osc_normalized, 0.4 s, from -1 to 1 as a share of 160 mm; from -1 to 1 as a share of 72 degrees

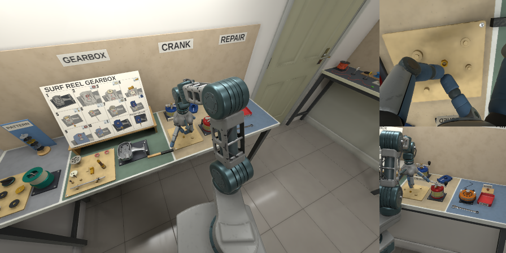R 557 128 59, 1 -1 -100, 59 81 0, 0, tips 0 -10 154, 121 0 141, 0 8 152, -121 0 141. Camera 20 154 667, 68 -8 -72, -11 -99 0

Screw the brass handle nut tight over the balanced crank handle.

[-0.006, 0.012, -0.106, 0.002, 0.004, 0.059, 0.80, 0.000, -0.033, 0.017, 0.015, 0.000, -0.016, 0.000, 0.055, 0.031, -0.017, 0.000, -0.018]
